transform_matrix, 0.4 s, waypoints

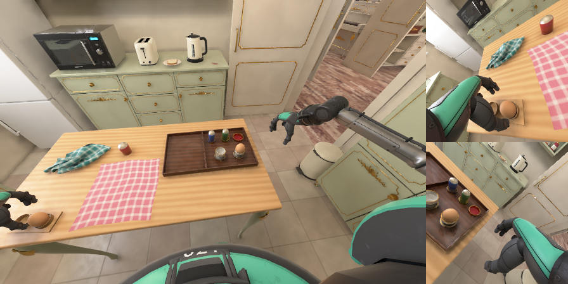R 475 -350 142, 0 0 -100, 99 17 0, 68, tips 15 5 125, 24 88 125, 6 89 125, -10 40 66, -22 39 60. L 309 554 79, 0 0 -100, -93 -37 0, 68, tips 15 -5 125, 24 -88 125, 6 -88 125, -10 -41 66, -22 -39 60. Base. Head -8 46. Camera 90 -11 564, 67 -10 -74, -14 -99 0
right matrix: -0.166 0.986 -0.004 0.475 0.986 0.166 0.001 -0.350 0.002 -0.004 -1.000 0.142; gripper: 0.068; thumb: 0.015 0.005 0.125; index: 0.024 0.088 0.125; middle: 0.006 0.089 0.125; ring: -0.010 0.040 0.066; little: -0.022 0.039 0.060
left matrix: 0.370 -0.929 -0.002 0.309 -0.929 -0.370 -0.003 0.554 0.002 0.003 -1.000 0.079; gripper: 0.068; thumb: 0.015 -0.005 0.125; index: 0.024 -0.088 0.125; middle: 0.006 -0.088 0.125; ring: -0.010 -0.041 0.066; little: -0.022 -0.039 0.060
base: 0.000 0.000 0.000
head: -0.140 0.804

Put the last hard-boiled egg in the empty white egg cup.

right matrix: -0.166 0.986 -0.004 0.476 0.986 0.166 0.001 -0.350 0.002 -0.004 -1.000 0.142; thumb: 0.015 0.004 0.125; little: -0.021 0.039 0.059
left matrix: 0.370 -0.929 0.000 0.304 -0.929 -0.370 -0.003 0.554 0.003 0.002 -1.000 0.044; gripper: 0.058; thumb: 0.015 -0.009 0.125; index: 0.024 -0.083 0.125; middle: 0.006 -0.083 0.125; ring: -0.010 -0.041 0.065; little: -0.021 -0.039 0.059
